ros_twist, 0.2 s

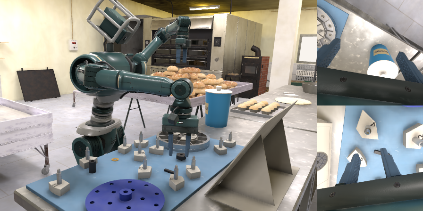R 558 -447 111, 0 0 -100, -97 -25 0, 40. L 356 217 375, 0 0 -100, 0 100 0, 110. Base. Camera 781 -1221 436, -35 91 -21, 93 37 3

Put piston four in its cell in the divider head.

right_twist: {linear: {x: 0.014, y: -0.128, z: -0.013}, angular: {x: 0.00, y: 0.00, z: 0.00}}
right_gripper: {position: 0.040}
left_twist: {linear: {x: 0.000, y: 0.000, z: 0.000}, angular: {x: 0.00, y: 0.00, z: 0.00}}
left_gripper: {position: 0.110}
cmd_vel: {linear: {x: 0.000, y: 0.000}, angular: {z: 0.00}}
